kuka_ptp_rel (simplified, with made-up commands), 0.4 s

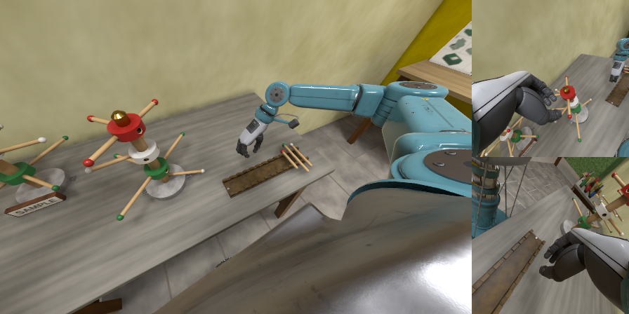R joints 68 68 -74 106 102 -63 -57, 418 -284 128, -1 -10 -99, 8 99 -10, 18, tips 15 30 124, 21 64 126, 4 63 125. L joints 119 47 -62 103 104 -92 45, 432 153 524, -12 -22 -97, -91 41 2, 20, tips 15 -29 124, 21 -64 126, 4 -65 125. Torso joints 300. Base. Head -32 53. Camera 134 -39 587, 51 -32 -80, -53 -85 0

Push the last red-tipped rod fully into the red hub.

R: PTP_REL {A1 -5.45, A2 8.96, A3 1.65, A4 -5.00, A5 7.80, A6 -0.44, A7 -16.30}
L: GRIP(20.4)
